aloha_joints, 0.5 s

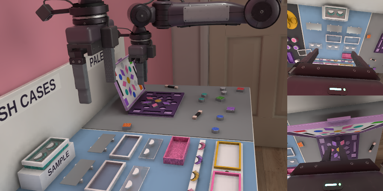R joints 12 -1 3 83 -32 -93 31, 511 -199 92, 3 0 -100, -2 -100 0, 24. L joints 93 43 -112 100 -70 -1 146, 470 201 208, 0 0 -100, 0 -100 0, 110. Torso joints 886. Base. Camera 212 715 391, 29 -89 -35, -96 -29 -7
[1.626, 0.746, -1.957, 1.742, -1.219, -0.019, 2.556, 1.00, 0.203, -0.017, 0.058, 1.440, -0.566, -1.620, 0.534, 0.22, 0.886, 0.000, 0.000, 0.000]

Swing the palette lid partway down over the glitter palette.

[1.625, 0.745, -1.957, 1.739, -1.219, -0.018, 2.555, 1.00, 0.260, -0.053, 0.115, 1.617, -0.585, -1.675, 0.479, 0.22, 0.886, 0.000, 0.000, 0.000]
